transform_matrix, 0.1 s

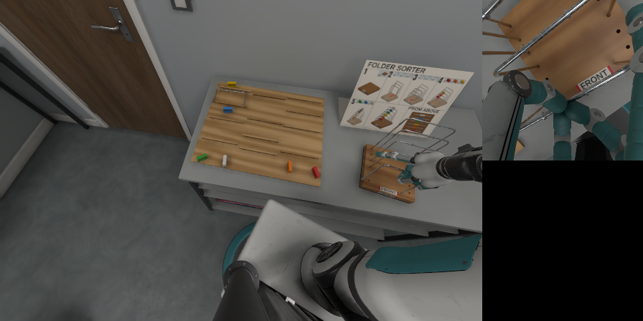R 481 -148 153, 32 6 -94, -93 -14 -33, 2, tips 0 -7 132, 90 -29 145, 6 8 134, -6 8 133, -96 -31 142. Base. Camera -5 216 765, 37 21 -90, 49 -87 0
matrix: 0.156 -0.933 0.324 0.481 -0.988 -0.144 0.059 -0.148 -0.008 -0.329 -0.944 0.153; gripper: 0.002; thumb: 0.000 -0.007 0.132; index: 0.090 -0.029 0.145; middle: 0.006 0.008 0.134; ring: -0.006 0.008 0.133; little: -0.096 -0.031 0.142
base: 0.000 0.000 0.000

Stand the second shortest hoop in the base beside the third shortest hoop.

matrix: 0.156 -0.931 0.330 0.484 -0.988 -0.145 0.057 -0.150 -0.005 -0.334 -0.942 0.159; gripper: 0.000; thumb: 0.000 0.001 0.126; index: 0.089 -0.029 0.145; middle: -0.001 -0.001 0.125; ring: 0.002 -0.002 0.122; little: -0.094 -0.030 0.143
